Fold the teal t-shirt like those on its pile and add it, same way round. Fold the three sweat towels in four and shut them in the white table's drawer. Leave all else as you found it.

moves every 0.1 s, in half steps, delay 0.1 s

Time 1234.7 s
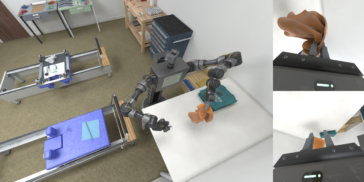C557 R573774330567569528460502592034e472725347 L636722346482571432482429432012e696666432

R514502508504502492500 L494496500500530500500
R514500508504500492500 L494496502500530500500
R516500510504500492500 L492498502500530500500
R516500510504500492500 L494498502500530500500
R518500508502498494500 L494498500498530500500
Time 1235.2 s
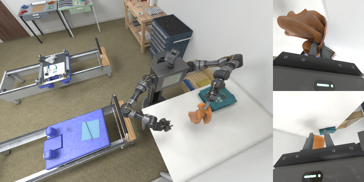C557 R577774332572563530461501592034e472728347 L635722346465571439465429439012e703672432

R518500510502498494500 L494496500498530500500
R520500512504498494500 L494496500500530500500
R520500512504498494500 L494496502500528500500
R522500512504500494500 L492496502500528500500e502506496
R522500512502500494500 L492496502498530498500
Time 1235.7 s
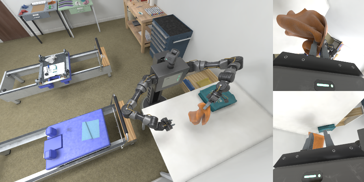C557 R582775335575558533459501591034e474731346 L633721346450570450451429450012e707677431

R522498512502498494500 L492496502498530498500
R524498514504498494500 L494498502500530500500
R526500514504498492500 L494498500500530500500
R526500514504498492500 L494498500500528500500
R526500514 L492496502500528500500
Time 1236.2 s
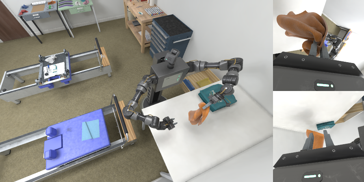C557 R588774338578552535458500591034e476734345 L632720346439571465439429465011e706679428

R528498514502500494500 L492496502500530500500
R528498514502500494500e512508496 L494496502498530500500
R522500512504498494500e512504492 L496498500498524500500
R516500510 L498498500500516500500
R508500506 L498498502500510500500
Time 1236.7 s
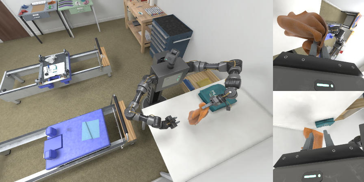C557 R595774342580547538457500590034e480737343 L630720346432571480432429480011e703679424

L498498502
hold
hold
hold
hold
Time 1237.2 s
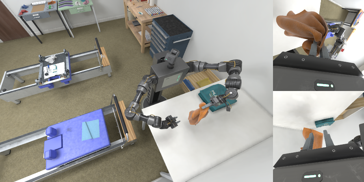C557 R595774342580547538457500590034e480737343 L630719346432571482432429481011e702679423

hold
L498500502
hold
hold
hold
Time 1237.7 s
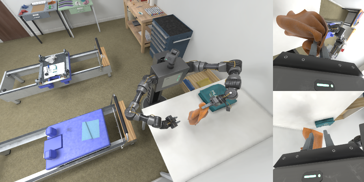C557 R595774342580547538457500590034e480737343 L630719346432571482432429481011e702679423

hold
hold
hold
hold
hold
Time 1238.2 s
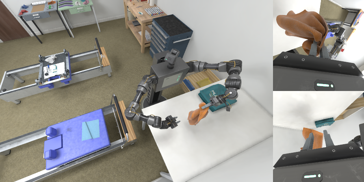C557 R595774342580547538457500590034e480737343 L630719346432571482432429481011e702679423

hold
hold
hold
hold
hold
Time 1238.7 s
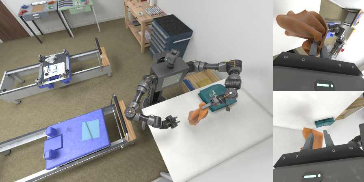C557 R595774342580547538457500590034e480737343 L630719346432571482432429481011e702679423

hold
hold
hold
hold
hold
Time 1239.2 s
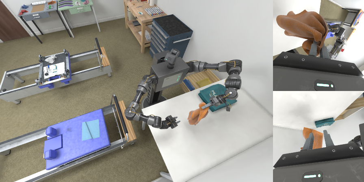C557 R595774342580547538457500590034e480737343 L630719346432571482432429481011e702679423

hold
R504498498502498496500 L500496502498502500500
R508498496504498492500 L500492504498506500500
R512498496506494490500 L500486506498510500500
R514496494508492488500 L500484508500512498500
R518496492510492486500 L500484508500512498500
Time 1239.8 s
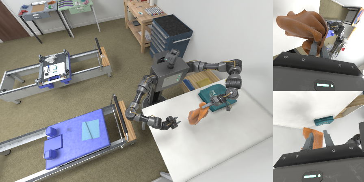C557 R597774341581543541455500589034e481739342 L630718347431570483431429484011e701679423

R518496492510492486500 L502484508500512500500
R516496492508494486500 L502486508500514500500
R516496492508494486500 L502484510500514500500
R516496490510492484500 L500484510498514500500
R516496492510492484500 L500484508498512500500
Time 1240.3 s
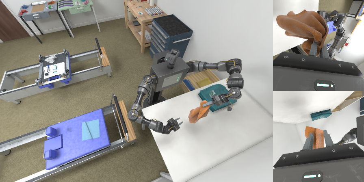C557 R601773339582529549449498586034e487744341 L630714349430571492430429491011e698676422

R516494492510492486500 L502484508500512500500
R516494492508492486500 L502484508500512500500
R516494492508492486500 L500484508500514500500
R516498492510492486500 L500484508498514500500
R514496490510492486500 L500484508498512500500
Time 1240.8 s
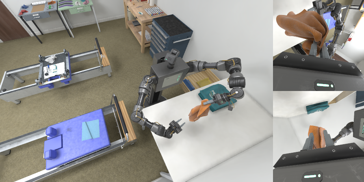C557 R605772337581514557442498582034e494750339 L630710351429571499429429499011e695673422

R514496492510494486500 L502484508500512500500
R516496492510494486500 L502484510500514500500
R516496492510492484503 L500482510498514500500
R514496490508492484500 L500484508498512500500
R514496492508492486500 L502486508500512500500
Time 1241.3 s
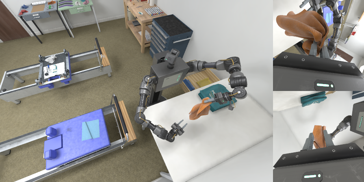C557 R609771335577498563437499577034e502756339 L630706353430571506430429507011e691671421

R512496494508494490500 L502488506500510500500
R508498496506496492503 L502490504500508500500
R504498498502498496503 L500494504
R502498500500500498503
hold
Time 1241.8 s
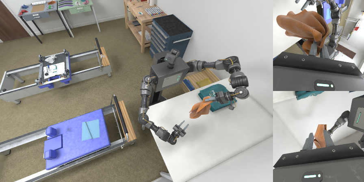C557 R612770333573488567433500574037e509759338 L631703354430571512430429512011e688669421

hold
hold
hold
hold
hold
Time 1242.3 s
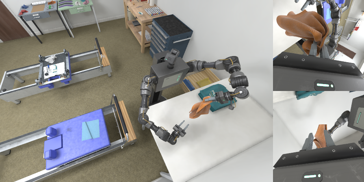C557 R612770333574488566433501574037e509760338 L631703354430571512430429512011e688669421

hold
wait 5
R504500502502496502500
R508498506506492504500
R516498510508488506500
R520498512510484508500
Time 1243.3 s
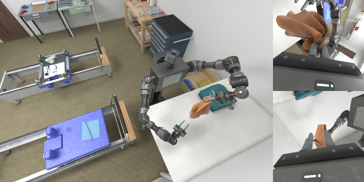C557 R612770334572487568431498572037e511759338 L631703354430571512430430512011e688669421

R522498514510482510500
R522496516510482512500
R522496518510482510500
R524496520510484510500
R528494526508490506500
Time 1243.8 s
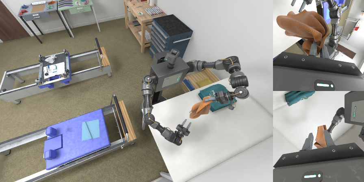C557 R618769337562487577422486560037e523756337 L631703354430571512430429512011e688669421

R528492530
R526494534
R524494536
R518494530
R514496522
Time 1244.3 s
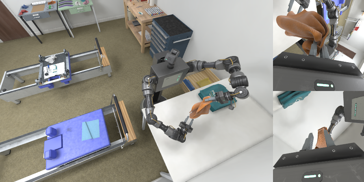C557 R625768345559485580419481556037e527757337 L631703354430571512430429512011e688669421

R506498510
R502500504500498500500
hold
hold
hold
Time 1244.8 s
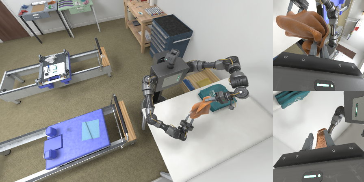C557 R626767348558485580419482556037e528758338 L631703354430571512430429512011e688669421

hold
hold
hold
hold
hold
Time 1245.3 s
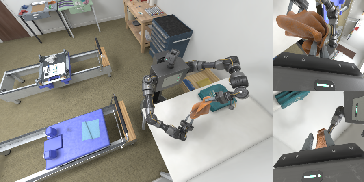C557 R626767348558485580419482556037e528758338 L631703354430571512430429512011e688669421

hold
R500498500500500500490
hold
hold
hold
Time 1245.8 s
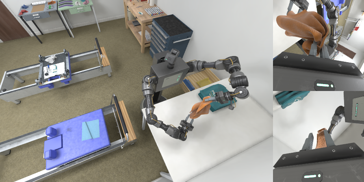C557 R626767348558485580419482556034e528758337 L631703354430571512430429512011e688669421

R500500502500500500491
hold
hold
R498500500
R498500500500500500492
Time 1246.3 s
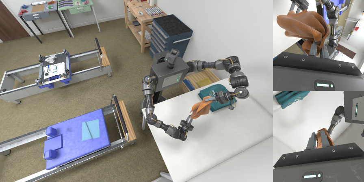C557 R626767348558485580419482556018e528758338 L631703354430571512430429512011e688669421

hold
hold
hold
hold
hold
